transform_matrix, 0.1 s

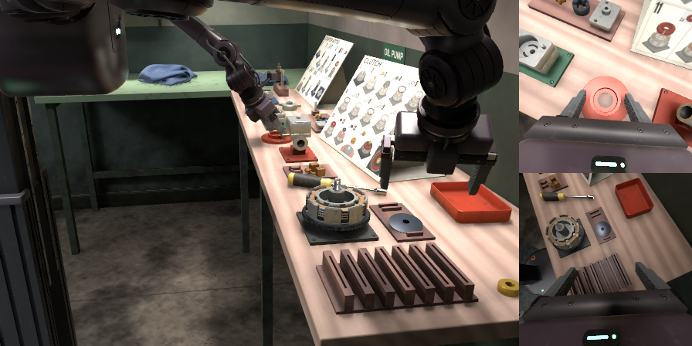R 602 -325 135, 19 50 -84, 94 -34 0, 110. L 514 457 -3, 54 19 -82, 34 -94 0, 71. Base. Camera 284 -906 388, 12 93 -36, 99 -13 -1
right matrix: 0.287 0.940 0.186 0.602 0.793 -0.342 0.504 -0.325 0.537 0.003 -0.844 0.135; gripper: 0.110
left matrix: 0.772 0.339 0.538 0.514 0.280 -0.941 0.192 0.457 0.571 0.002 -0.821 -0.003; gripper: 0.071
base: 0.000 0.000 0.000

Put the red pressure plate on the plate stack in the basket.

right matrix: 0.288 0.940 0.185 0.602 0.793 -0.342 0.504 -0.325 0.537 0.002 -0.843 0.134
left matrix: 0.769 0.339 0.542 0.514 0.276 -0.941 0.197 0.457 0.577 -0.001 -0.817 -0.005; gripper: 0.031
